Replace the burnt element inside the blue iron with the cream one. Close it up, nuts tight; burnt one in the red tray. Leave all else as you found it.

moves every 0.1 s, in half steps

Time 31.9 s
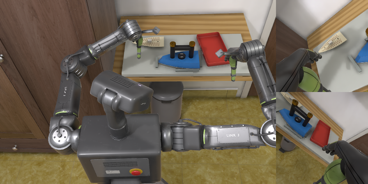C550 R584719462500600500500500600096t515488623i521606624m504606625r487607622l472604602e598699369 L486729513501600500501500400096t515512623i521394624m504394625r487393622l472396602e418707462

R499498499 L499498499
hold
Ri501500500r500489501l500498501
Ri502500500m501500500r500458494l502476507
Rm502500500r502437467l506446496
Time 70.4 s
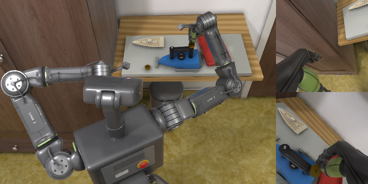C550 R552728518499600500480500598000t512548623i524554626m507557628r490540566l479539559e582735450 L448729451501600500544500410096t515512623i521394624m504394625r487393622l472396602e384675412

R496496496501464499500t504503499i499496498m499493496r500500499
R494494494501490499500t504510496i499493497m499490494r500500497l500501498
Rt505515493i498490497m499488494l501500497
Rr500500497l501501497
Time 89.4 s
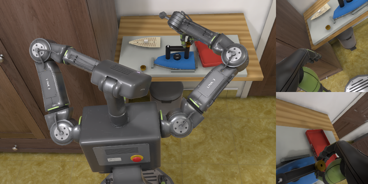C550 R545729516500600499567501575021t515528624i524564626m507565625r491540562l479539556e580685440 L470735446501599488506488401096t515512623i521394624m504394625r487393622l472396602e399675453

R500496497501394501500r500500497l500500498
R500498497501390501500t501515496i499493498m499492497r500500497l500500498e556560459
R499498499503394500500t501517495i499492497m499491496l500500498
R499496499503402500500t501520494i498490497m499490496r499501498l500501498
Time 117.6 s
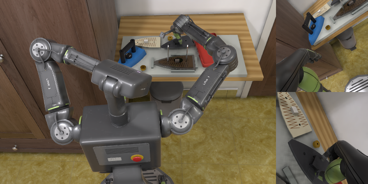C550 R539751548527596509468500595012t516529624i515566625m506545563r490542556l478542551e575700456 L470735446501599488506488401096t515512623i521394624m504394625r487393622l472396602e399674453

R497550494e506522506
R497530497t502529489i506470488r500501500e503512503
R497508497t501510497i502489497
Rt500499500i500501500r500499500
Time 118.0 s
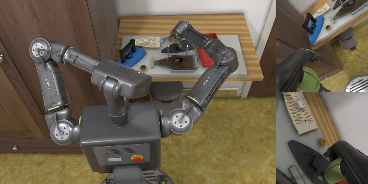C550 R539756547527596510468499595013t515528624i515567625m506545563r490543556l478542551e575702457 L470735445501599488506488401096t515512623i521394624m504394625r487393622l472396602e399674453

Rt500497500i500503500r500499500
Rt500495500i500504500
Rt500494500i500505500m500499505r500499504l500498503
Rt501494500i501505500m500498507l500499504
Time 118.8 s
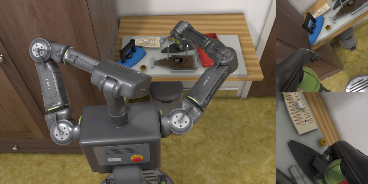C550 R538756547527596509468500595020t515522624i515572625m507543573r490540565l479540558e575702457 L470735446501599488506488401096t515512623i521394624m504394625r487393622l472396602e399675453

Rt502524494i503476494m500500497r500501498l501500499
Rt502525492i503476492r500500497
R500500497t501514496i501486496m500500497r500500497l501500498
R500482497t501507499i501493499m500500497r500500497l500500498
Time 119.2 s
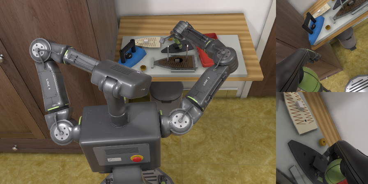C550 R539756547527596509468500595012t515528623i515567625m507543569r490540562l479540556e575702457 L470735446501599488506488401096t515512623i521394624m504394625r487393622l472396602e400675453

R498462493500502500500t501503499i501496499m500500497l500500498
R494442475501508501500t500501500i501498500m500500497r500500497l500500498
R489438448499516501500t499497500i499502500m500501498r500501498l500501498
R488452425497526503500t499492502i499508502m500500508r500500506l500499505e516466466
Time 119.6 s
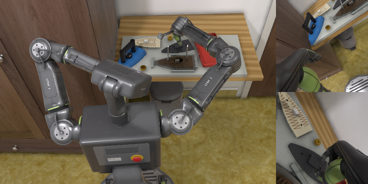C550 R538747542526596507475500597010t516529623i516565624m507544566r490541559l479540553e577698454 L470735446501599488506488401096t515512623i521394624m504394625r487393622l472396602e399674453

R488468411499530504500t499497501i499503501l500499506e519470463
R486476407499532504500m500500503r500500503l500499503e519476463
R487480410497530503500m499500502r500500502l500500502e513480469
R490482430499524501500
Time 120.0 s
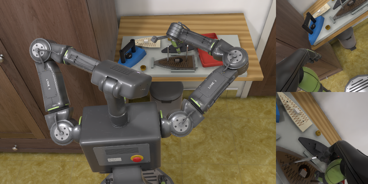C550 R535741520524597501499499600015t515526624i515568626m506543573r491540565l479539559e581693445 L470735445501599488506488401096t515512623i521394624m504394625r487393622l472396602e399675453

R492486454499516501500
R495492476497508500500
hold
hold
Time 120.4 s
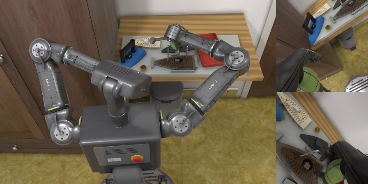C550 R535740516524597499505500600015t515526624i515568626m506543574r491540566l478539560e582691444 L470735446501599488506488401096t515512623i521394624m504394625r487393622l472396602e399675453

R497498500500500500500
hold
R497500497
R499514499
R500530500
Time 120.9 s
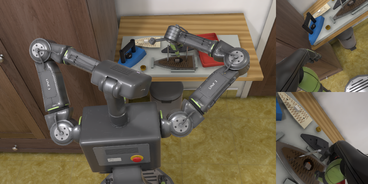C550 R534741516524597499505500600015t515526624i515568626m506543574r491540566l478539560e582692444 L470735445501599488506488401096t515512623i521394624m504394625r487393622l472396602e399675453

R500548500
R499558499
R497550497e500512508
R496534499
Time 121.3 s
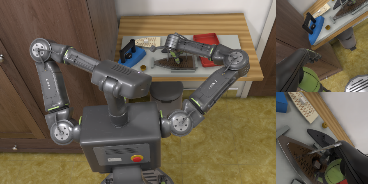C550 R535753516524597499505500600015t515526624i515568626m506543574r491540566l478539560e583696446 L470735446501599488506488401096t515512623i521394624m504394625r487393622l472396602e399675453

R497514500
R499504499
hold
Rt500504500i500495500
hold
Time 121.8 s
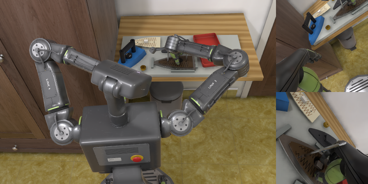C550 R535755516524597499505500600013t515527624i515567626m506543574r491540566l478539560e583696446 L470735446501599488506488401096t515512623i521394624m504394625r487393622l472396602e399675453

Rt500504500i500494500
Rt500503500i500494500
Rt500503500i500494500
Rt500503500i500498499
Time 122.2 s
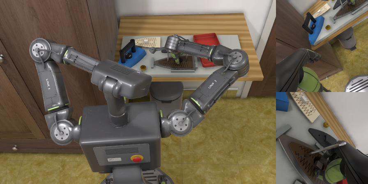C550 R535755517524597499505500600006t515532624i515562626m506543574r491540566l478539560e583696446 L470735446501599488506488401096t515512623i521394624m504394625r487393622l472396602e399675453

Rt500503500i500499499
Rt500504500
Rt500502499i501494499m500500499
Rt501506498i502489497m500500497r499500498l500500498
Rt501509497i502485496r500500497l501500497
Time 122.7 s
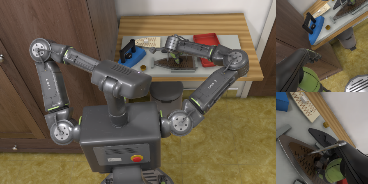C550 R535755517524597499505500600003t515534624i516560626m506544573r490540565l478539559e583696446 L470735446501599488506488401096t515512623i521394624m504394625r487393622l472396602e399675453

Rm500500497r500500497
Ri502488496m500500497r500500497l501501497
Rt501510497m500500497r500500497
Rm500500497r500500497l500500498
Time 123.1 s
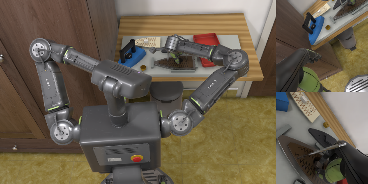C550 R535755517524597499505500600003t515533624i516559626m506544569r490540561l479540555e583696446 L470735446501599488506488401096t515512623i521394624m504394625r487393622l472396602e399675453

R498496496m500500497r500500497l500500498
R497490497
R497478497m500500497r500501497l500501498
R499456499
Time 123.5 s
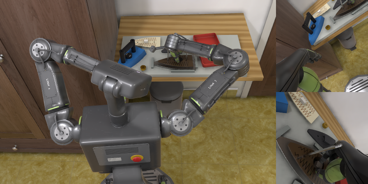C550 R535752516524597499505500600003t515533624i516559626m506544566r490541558l479540553e583696446 L470735446501599488506488401096t515512623i521394624m504394625r487393622l472396602e399675453

R499438499m500500497l500501498
R499420499r499501499
R499406499e488466486
R499402499m500501499r499501499l500501499e486462486
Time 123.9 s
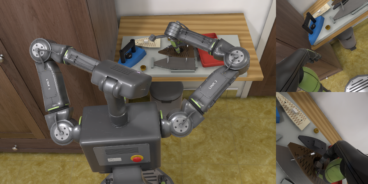C550 R535737516524597499505500600003t515533624i516559626m506544564r490542556l478541551e581691443 L470735446501599488506488401096t515512623i521394624m504394625r487393622l472396602e399675453

R499408499e484468490
R499428499e489478495
R499452499e491484497
R497474500
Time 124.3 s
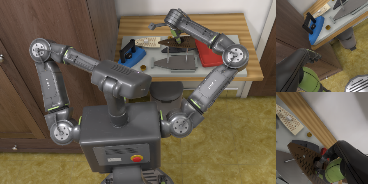C550 R535721516524597499505500600004t515533624i516559626m506545563r490542556l478542551e579685442 L470735445501599488506488401096t515512623i521394624m504394625r487393622l472396602e399675453

hold
R499498499500502500500
hold
R499496499
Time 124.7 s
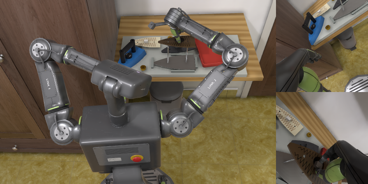C550 R535720516524597498505500600004t515533624i516559626m506545563r490542556l478542551e578685442 L470735446501599488506488401096t515512623i521394624m504394625r487393622l472396602e400674453

R499486499500502500500
R500478500500508500500
R514484505500522500500
R531498513500538500500
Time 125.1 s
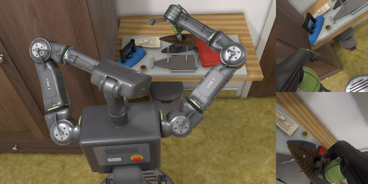C550 R537718517523597496517500598004t515533624i516559626m506545563r490542556l478542551e577683443 L470735445501599488506488401096t515512623i521394624m504394625r487393622l472396602e399674453

R557510524500558500500
R577514532500570497500e472494523
R589516538500578497500e465496531
R590516539500580500500e461504541
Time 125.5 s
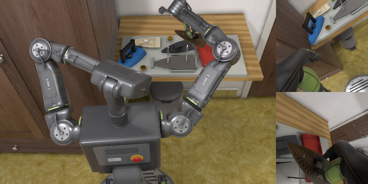C550 R552721523519597485560501580004t515533624i516559626m506545563r490542556l478542551e571682448 L470735446501599488506488401096t515512623i521394624m504394625r487393622l472396602e400675453

R590516536500580500500e457514551
R591520535500580497500e450524558
R583536532500574497500e451538561
R571554527500564497500e455552559
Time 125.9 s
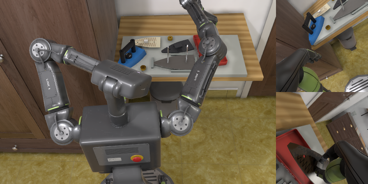C550 R573728532505597476596501527004t515533624i516559626m506545563r490542556l478542551e561688460 L470735446501599488506488401096t515512623i521394624m504394625r487393622l472396602e399675453

R551574519500546497500
R530582509501526499500
R514568502501512499500
R504546498
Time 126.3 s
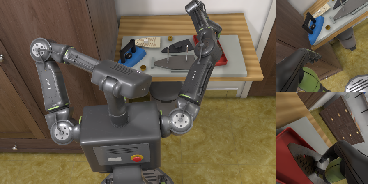C550 R579744534502597476600500509004t515533624i516559626m506545563r490542556l478542551e559698467 L470735446501599488506488401096t515512623i521394624m504394625r487393622l472396602e399675453

R497522497t502511497i501489497r500501500
hold
hold
hold
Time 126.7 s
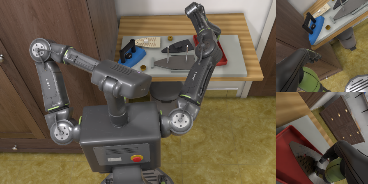C550 R579746534502597476600500509004t516533624i516559626m506545563r490543556l478542551e560700467 L470735446501599488506488401096t515512623i521394624m504394625r487393622l472396602e399675453

hold
hold
R496510502500496500500
R494524503500492500500
R496536499500492500500
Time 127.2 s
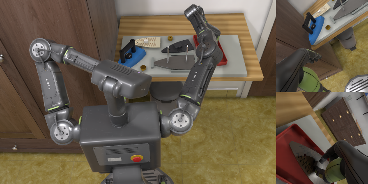C550 R579750535503597476599500513004t516533624i516560626m506545563r490543556l478542551e561701467 L470735446501599488506488401096t515512623i521394624m504394625r487393622l472396602e399675453

R497540497
R497532497
R499518499t501508498i502491497
R499506499t500503499i500497499
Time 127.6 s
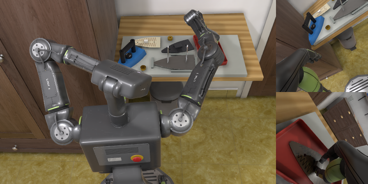C550 R579756535503597476599500514004t516533624i516559626m506545563r490543556l478542551e563703467 L470735445501599488506488401096t515512623i521394624m504394625r487393622l472396602e399675453

Rt500499500i500501500
Rt500497500i499503500
Rt500495500i499505500
Rt500495500i499508500m500498503r500498504l500498504
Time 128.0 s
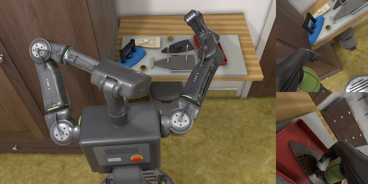C550 R579756535503597476599500514009t516529624i515562625m506545563r490543556l478542551e563703467 L470735446501599488506488401096t515512623i521394624m504394625r487393622l472396602e399675453

Rt499495500m500499504r500499504l500499503
Rt499496500i499506500m500499508r500498507l501498506
Rt500497500i500504500l501500503
Rt500499500i500502500m500500506r500499505l501499505
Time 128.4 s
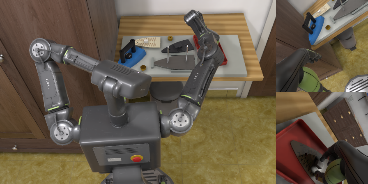C550 R579756535503597476599500514014t515526624i515567625m506543571r490540563l478540557e563704467 L470735446501599488506488401096t515512623i521394624m504394625r487393622l472396602e399675453

Rt501506499i501495499l501499503
Rt501511498i501490498m500501499r500501499l500500499
Rt501512498i502488498m500500497r500500497l501500497
R497496497r500500498l501500498
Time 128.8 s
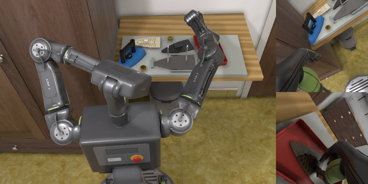C550 R579756535503597476599500514004t515533623i516561624m506543571r490540563l479540557e563704467 L470735446501599488506488401096t515512623i521394624m504394625r487393622l472396602e400675453

R496476499t500502499i500497499m500499500l501500500
R492456500500498500500t500497501i500503501m500500502r500500502l500500502
R468450505500488500500t500493501i499507501
R442458511500474500500t500493501i499507501m500500502r500500502l500500502
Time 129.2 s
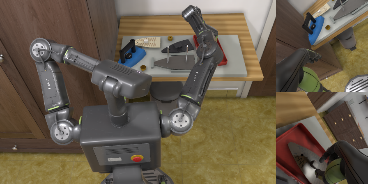C550 R574749536504597476598500520010t515529624i516565625m506543572r490540565l479539558e561701466 L470735446501599488506488401096t515512623i521394624m504394625r487393622l472396602e399675453

R425476517500466500500m500500502r500500502l500500502
R417490520500464500500i500501500m500501502
R416496519500462500500
R416496519501460501500
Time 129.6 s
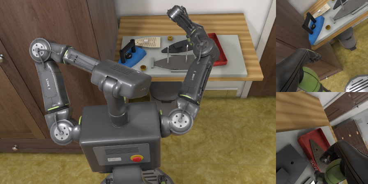C550 R557747541511597478588500547015t515526624i515568625m506544574r490540566l479539560e557698467 L470735446501599488506488401096t515512623i521394624m504394625r487393622l472396602e399675453

R416496519501460501500e476488508
R414496520500462500500
R413496519500462500500
R413498519501462501500
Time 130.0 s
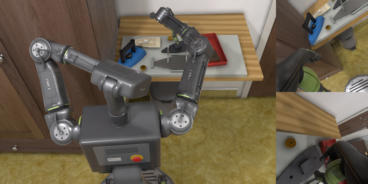C550 R541747545516597482573500568015t515525624i515568625m506544574r490540566l479539560e552696469 L470735446501599488506488401096t515512623i521394624m504394625r487393622l472396602e400675453

R417498518501462501500
R416496519500462500500e466498509
R416496519500462500500e463498509
R417496520501462501500e466502509
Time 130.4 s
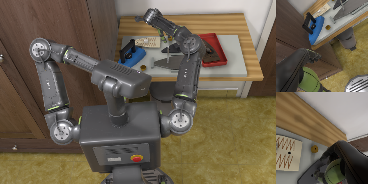C550 R520746551521597488547501588015t515525624i515568625m506544574r490540566l479539560e544696471 L470735446501599488506488401096t515512623i521394624m504394625r487393622l472396602e400674453

R417498520501460501500e466506509
R417498518501460501500
R417496518501462501500
R420496517500464500500
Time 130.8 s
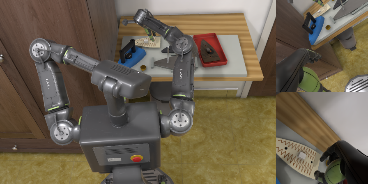C550 R502746556523597495519501598015t515525624i515568625m506544574r490540566l479539560e536698474 L470735446501599488506488401096t515512623i521394624m504394625r487393622l472396602e400675453

R434498514500470500500
R451498511501476501500
R473498505
hold
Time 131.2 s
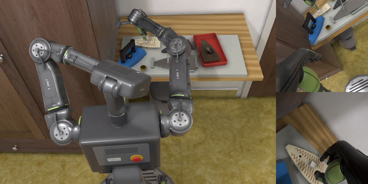C550 R493746558524597498505501600015t515525624i515568625m506544574r490540566l479539560e530700475 L469735446501599488506488401096t515512623i521394624m504394625r487393622l472396602e400675453

hold
hold
hold
R501496499
R504496498
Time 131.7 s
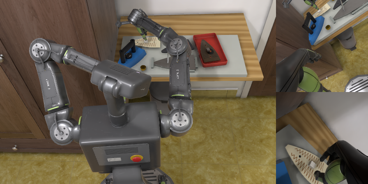C550 R494746558523597498506500600015t515525624i515568625m506544574r490540566l479539560e531700475 L469735446501599488506488401096t515512623i521394624m504394625r487393622l472396602e400675453

hold
hold
hold
R500516503
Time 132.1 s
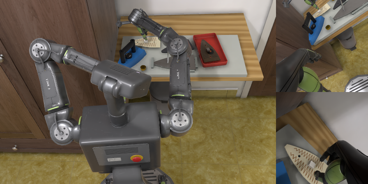C550 R494746558523597498506500600015t515525624i515568625m506544574r490540566l479539560e531700475 L469735446501599488506488401096t515512623i521394624m504394625r487393622l472396602e399675453

R500534506e494512506
R502540504
R500532500
R500520497
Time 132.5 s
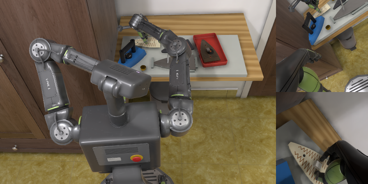C550 R494755559523597498506501600015t515525624i515568625m506544574r490540566l479539560e531703476 L469735446501599488506488401096t515512623i521394624m504394625r487393622l472396602e400675453

hold
hold
Rt500505500i500496500
hold
Ri500496500
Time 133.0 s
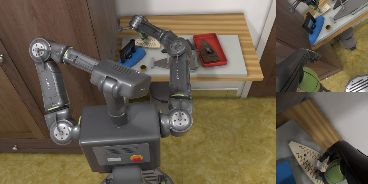C550 R494755559523597498506500600012t515528624i515566625m506544574r490540566l479539560e531703476 L469735446501599488506488401096t515512623i521394624m504394625r487393622l472396602e400675453

Rt500503500i500496500
Rt500503500i500496500
Rt500503500i500495500
Rt500503500i501495500
